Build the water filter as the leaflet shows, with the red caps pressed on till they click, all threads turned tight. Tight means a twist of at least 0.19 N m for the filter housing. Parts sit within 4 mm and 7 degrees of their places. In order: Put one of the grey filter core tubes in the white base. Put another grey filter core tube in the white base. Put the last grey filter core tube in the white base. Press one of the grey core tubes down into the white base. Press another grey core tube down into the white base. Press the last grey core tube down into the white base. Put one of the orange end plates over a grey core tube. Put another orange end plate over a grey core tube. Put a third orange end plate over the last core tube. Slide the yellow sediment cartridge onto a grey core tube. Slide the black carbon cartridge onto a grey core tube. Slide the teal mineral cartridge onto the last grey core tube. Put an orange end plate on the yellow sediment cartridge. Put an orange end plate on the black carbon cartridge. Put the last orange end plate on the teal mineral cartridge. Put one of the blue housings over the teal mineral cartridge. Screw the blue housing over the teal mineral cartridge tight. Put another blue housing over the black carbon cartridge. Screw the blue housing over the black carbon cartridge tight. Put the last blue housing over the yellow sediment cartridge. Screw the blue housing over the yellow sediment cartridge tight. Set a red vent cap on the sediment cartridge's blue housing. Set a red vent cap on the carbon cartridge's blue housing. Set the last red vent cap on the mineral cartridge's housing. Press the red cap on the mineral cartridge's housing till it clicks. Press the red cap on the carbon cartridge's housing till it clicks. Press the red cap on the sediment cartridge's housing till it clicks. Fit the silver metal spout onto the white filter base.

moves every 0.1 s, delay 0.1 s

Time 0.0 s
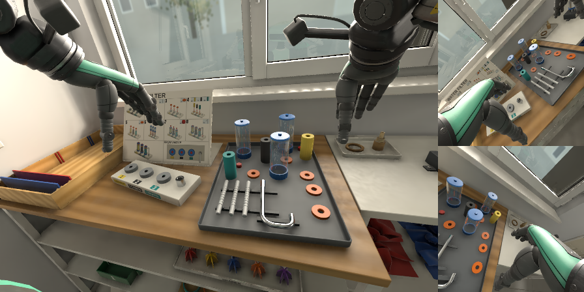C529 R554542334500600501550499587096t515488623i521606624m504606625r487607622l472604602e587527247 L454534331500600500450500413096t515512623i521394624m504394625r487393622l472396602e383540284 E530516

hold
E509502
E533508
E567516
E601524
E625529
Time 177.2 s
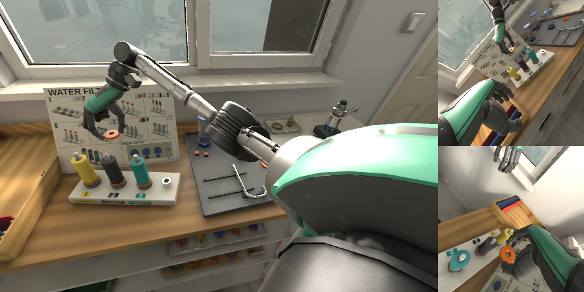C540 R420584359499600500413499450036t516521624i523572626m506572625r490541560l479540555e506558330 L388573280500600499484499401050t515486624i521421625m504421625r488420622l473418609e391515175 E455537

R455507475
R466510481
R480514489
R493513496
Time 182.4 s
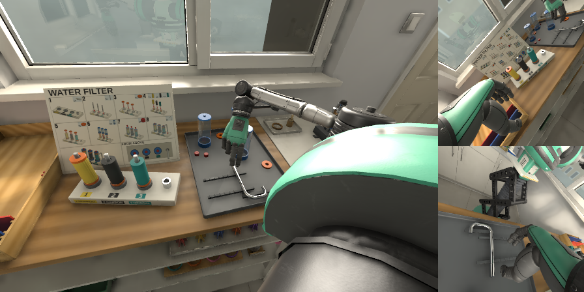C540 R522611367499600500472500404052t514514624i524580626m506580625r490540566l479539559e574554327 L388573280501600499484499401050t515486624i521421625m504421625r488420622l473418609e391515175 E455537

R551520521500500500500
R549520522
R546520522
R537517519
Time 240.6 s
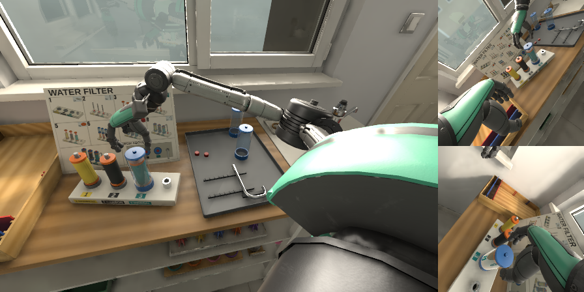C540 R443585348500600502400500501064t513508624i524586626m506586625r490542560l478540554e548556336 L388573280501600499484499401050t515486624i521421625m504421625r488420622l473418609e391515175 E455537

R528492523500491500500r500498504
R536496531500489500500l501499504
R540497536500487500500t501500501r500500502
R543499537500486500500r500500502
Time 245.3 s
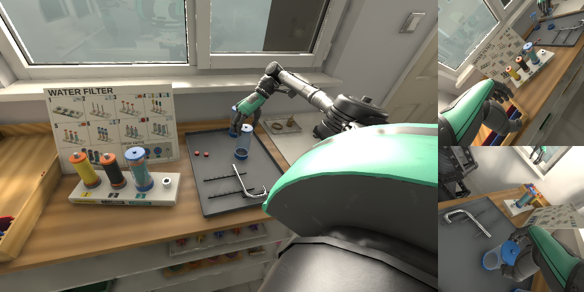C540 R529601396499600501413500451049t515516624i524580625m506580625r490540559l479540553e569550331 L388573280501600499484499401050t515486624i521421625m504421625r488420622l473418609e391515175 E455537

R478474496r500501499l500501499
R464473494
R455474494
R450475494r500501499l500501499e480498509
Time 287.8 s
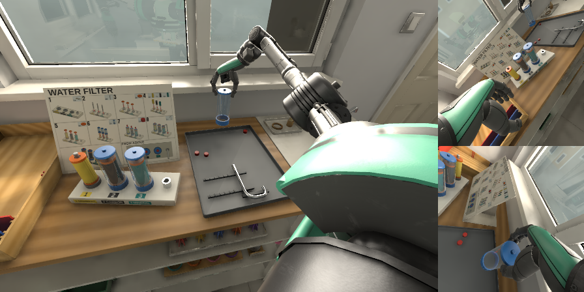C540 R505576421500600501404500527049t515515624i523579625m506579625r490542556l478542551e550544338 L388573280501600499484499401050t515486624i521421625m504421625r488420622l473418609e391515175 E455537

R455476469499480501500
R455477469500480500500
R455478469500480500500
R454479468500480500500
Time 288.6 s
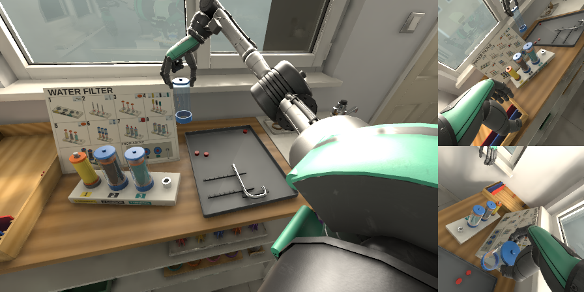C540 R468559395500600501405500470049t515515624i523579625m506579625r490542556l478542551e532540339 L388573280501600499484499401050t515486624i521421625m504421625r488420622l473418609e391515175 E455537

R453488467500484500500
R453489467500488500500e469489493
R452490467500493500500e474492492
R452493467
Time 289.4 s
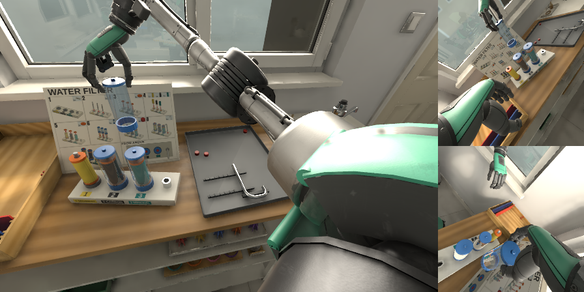C540 R428552368500600501414500450049t515515624i523579625m506579625r490542556l478542551e507534333 L388573280501600499484499401050t515486624i521421625m504421625r488420622l473418609e391515175 E455537

R452500467
R452501467
R456505469
R461508472
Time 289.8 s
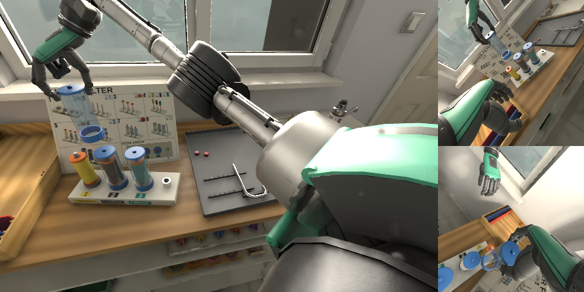C540 R409553354500600501414500450049t515515624i523579625m506579625r490542556l478542551e493531325 L388573280501600499484499401050t515486624i521421625m504421625r488420622l473418609e391515175 E455537

R474512482
R487513491500500501500
R497510498
hold
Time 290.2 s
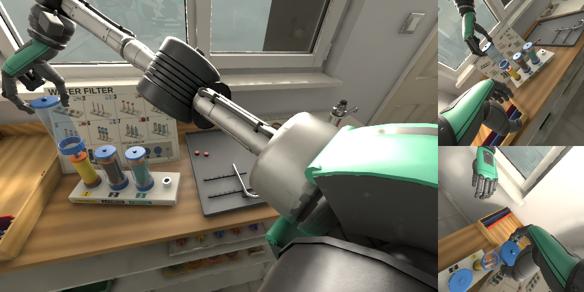C540 R399558348500600501414500450049t515515624i523579625m506579625r490542556l478542551e485529317 L388573280501600499484499401050t515486624i521421625m504421625r488420622l473418609e391515175 E455537

hold
hold
hold
R501499500
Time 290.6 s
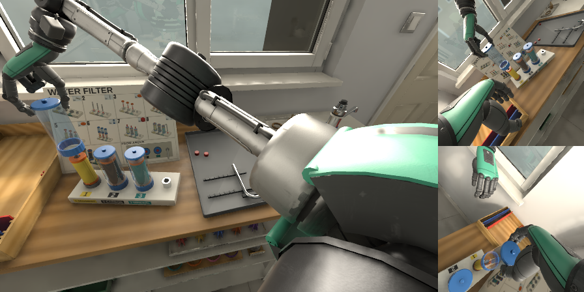C540 R399558348499600500414499450049t515515624i523579625m506579625r490542556l478542551e485531318 L388573280501600499484499401050t515486624i521421625m504421625r488420622l473418609e391515175 E455537

R501504500
R502512499
R502520499
R501525500
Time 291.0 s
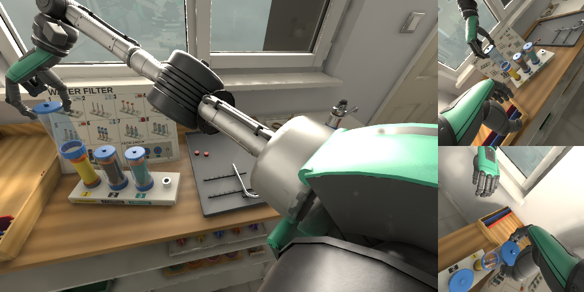C540 R399561347499600501414500450049t515515624i523579625m506579625r490542556l478542551e487533319 L388573280501600499484499401050t515486624i521421625m504421625r488420622l473418609e391515175 E455537

R500531500e508519506
R500538499e509522506
R501543500
R501545500500500500500
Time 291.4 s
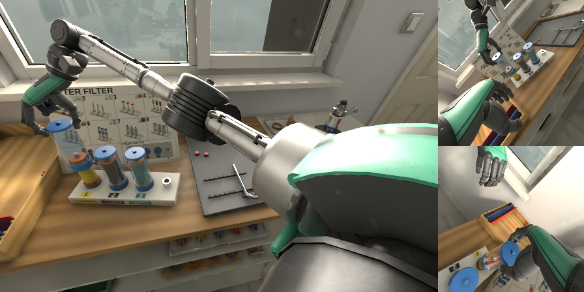C540 R399576347499600501414500450049t515515624i523579625m506579625r490542556l478542551e490542322 L388573280501600499484499401050t515486624i521421625m504421625r488420622l473418609e391515175 E455537

R501538500
R500527500t500518497i500493499r500501500
R500516500
R500512499
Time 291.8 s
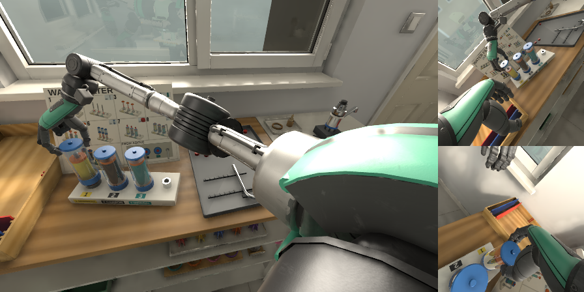C540 R400590348499600501414500450049t515515624i524579625m506580625r490542556l478542551e491550322 L388573280501600499484499401050t515486624i521421625m504421625r488420622l473418609e391515175 E455537

R500508499
R500504500
hold
hold
R500501501501517499500
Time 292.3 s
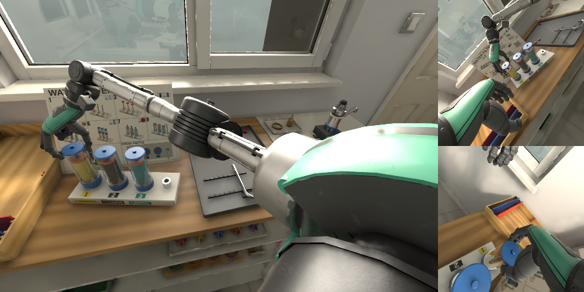C540 R399593348499600501414500450049t514515624i524579625m507580625r490543556l478542551e491552322 L388573280501600499484499401050t515486624i521421625m504421625r488420622l473418609e391515175 E455537

R500501501500533499500
R501501500500542500500
R500501501500548501500
R500501501500553500500
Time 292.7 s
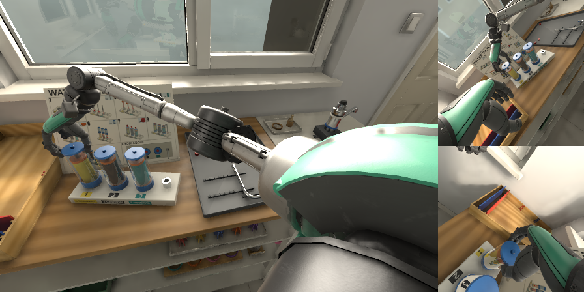C540 R399592348500600501401500484049t514515624i524579625m507580625r490543556l478542551e500558326 L388573280501600499484499401050t515486624i521421625m504421625r488420622l473418609e391515175 E455537

R500501500500557500500
R500501500500558500500t502518497i499493500m499491498
R500501500500559500500
R499501501500559500500
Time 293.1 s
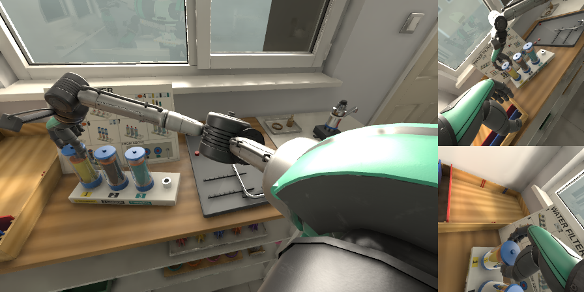C540 R399592348500600501418500558049t514515624i525579625m506580625r490543556l478542551e503561327 L388573280501600499484499401050t515486624i521421625m504421625r488420622l473418609e391515175 E455537

R499501501500559500500
R499501500500556499500t501513498i499495499m500494499
R500501500500546499500t501504500i500499500m500498500
R500502500500535499500t501500500i500501500m500501500e467477473
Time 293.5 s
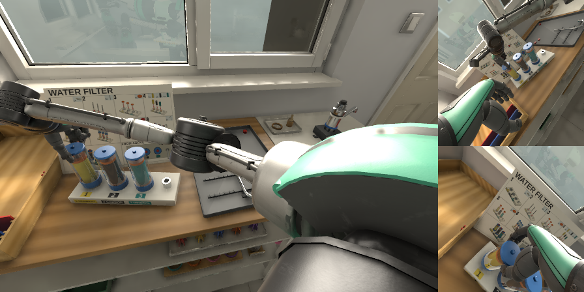C540 R399593348499600500486500599049t514515624i524578625m506579625r490543556l478542551e488559317 L388573280500600499484499401050t515486624i521421625m504421625r488420622l473418609e390515175 E455537

R500502500500529499500t501499500i500502500m500502500
R500501500500525499500t501499500i500503500m500502500e472470470
R500499500500507500500t501499500i500503500m500503500
R500497501500486500500t500497500i500504500m500504500e517501523
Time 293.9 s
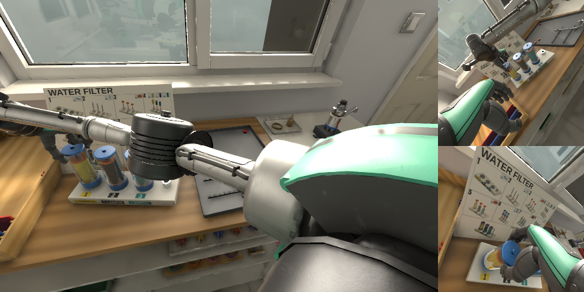C540 R399594347500600500529500596054t514512624i524581625m506581625r490543556l478542551e476549305 L388573280500600499484499401050t515486624i521421625m504421625r488420622l473418609e391515175 E455537

R502500501499474500500t500497500m500502500
R502500501499468500500t500497500m500501500r500500503l500499503
R502501500499460500500r500499504
R500500499500452500500r500497505l501498506
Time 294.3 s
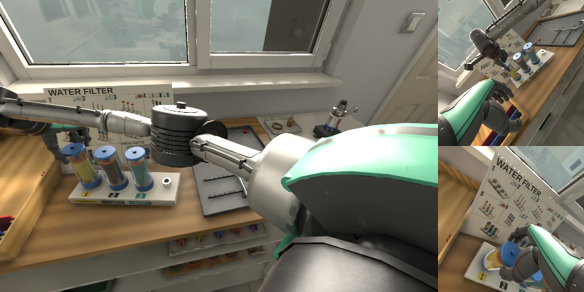C540 R399593348500600500501500600060t514510624i524585625m506584625r490543557l478542551e485551316 L388573280501600499484499401050t515486624i521421625m504421625r488420622l473418609e391515175 E455537

R500499500500448500500i499500500r500498505l500499503
R500498500500448500500r500500504l500500503
R501499501499448501500r500501503l500500502
R500499500499448501500r500500502
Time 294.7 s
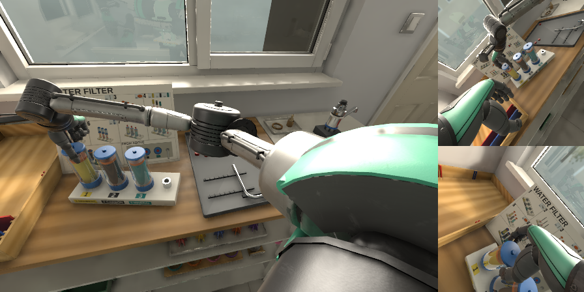C540 R399593348501600501436500577061t515509624i524585625m506584625r490540563l478540556e500555327 L388573280501600499484499401050t515486624i521421625m504421625r488420622l473418609e391515175 E455537

R500499501499448501500r500500502
R499498501500447501500l501500501
R499499501500447501500r500500501
R499499499499453501500t500505500i500495500m500496500l501499501
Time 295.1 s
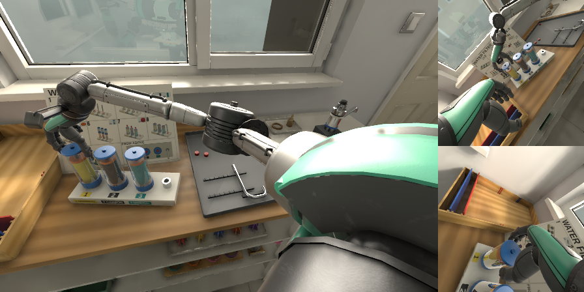C540 R399593348501600501401501514061t515509624i523585625m506584625r490541565l478540558e505556329 L388573280501600499484499401050t515486624i521421625m504421625r488420622l473418609e391515175 E455537

R499499499499465501500t500506500m500495500
R499499500500475500500i500495500
R500500500501479500500t500501500i501500500m501500500
R500499500501480500500t500506500i500498500m500499500r500500499
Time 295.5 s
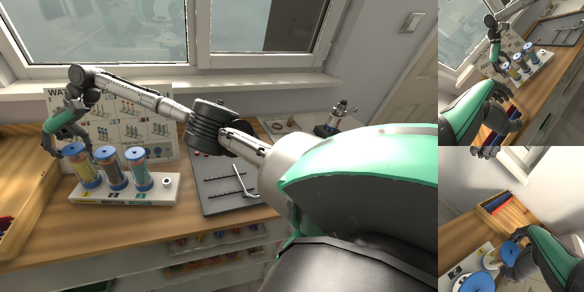C540 R399593348500600501408500462053t515512624i523580625m506580625r490541566l479539559e496553325 L388573280501600499484499401050t515486624i521421625m504421625r488420622l473418609e391515175 E455537

R500499500500483500500t501512499i500495500m500496499r500500497l500500498
R500499500500495500500t501517498i499491500m500493499
R500500500500509500500i499491499r500500497l501500497
R501500500500517500500t500519497i499490499m500492499r500500497e528517521
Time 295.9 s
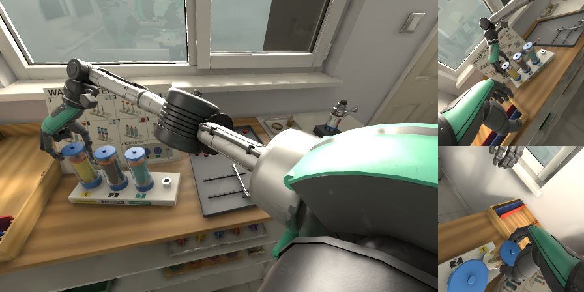C540 R399593348500600501417500444050t516514624i524579626m506578625r490540564l479539558e487547319 L388573280501600499484499401050t515486624i521421625m504421625r488420622l473418609e391515175 E455537

R501500500500519500500t501519497l501501497
R500500500500520500500r500500497
R500500500500527500500l500500498
R500500500500539500500t503518497r500501497l500500498
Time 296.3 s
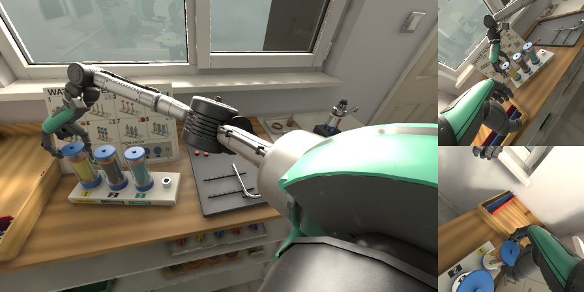C540 R399593348500600501406500466049t514515624i524579626m507578625r490540561l479540554e497553326 L388573280501600499484499401050t515486624i521421625m504421625r488420622l473418609e391515175 E455537

R501500500500548500500t502517498i499491499m500494499
R501500500500552500500t502516498i499492499r500501498l500501498
R500500499500552500500t502515498r500501498
R500500500500553500500t502514498i499492499m499494499l500501499
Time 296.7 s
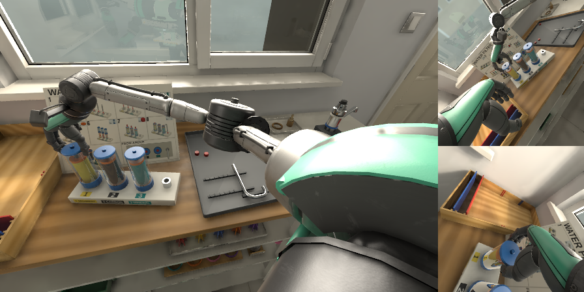C540 R399593348500600501404500527049t514515624i524579626m507578625r490541558l479540552e506555330 L388573280501600499484499401050t515486624i521421625m504421625r488420622l473418609e391515175 E455537

R499500500500553500500i499493499m499495499r499501499l500501499
R499500500500553500500t502513498r499501499
R499500500500553500500t503514498e462492476
R499500500500553499500t503516498
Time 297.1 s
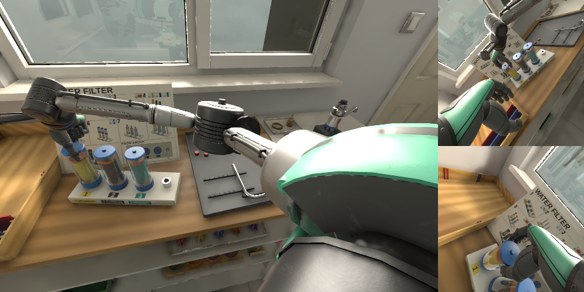C540 R399593348499600500446499584050t514514624i524578625m506578625r490542556l478541551e498555326 L388573280501600499484499401050t515486624i521421625m504421625r488420622l473418609e390515175 E455537

R499500500500548499500t502508500i500497500m500498500
R499500499500539499500t500501500i500501500m500501500
R499500499499532499500t501500500m500501500e467482465
R499501500499528499500t502499500i500502500m500502500
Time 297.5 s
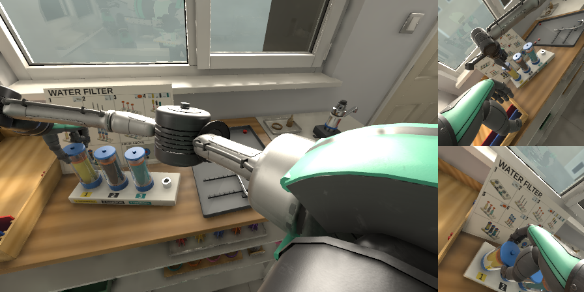C540 R399593348499600500509500600051t512512624i523578625m506578625r490542556l478541551e483551314 L388573280500600499484499401050t515486624i521421625m504421625r488420622l473418609e391515175 E455537

R500500500500511500500t502498500i500503500m500502500e488488486
R501499499500490500500t502498500i500504500m500503500
R503500500500476500500t501497500i500504500m500504500r500499504l500499503
R503500500499471500500t501498500
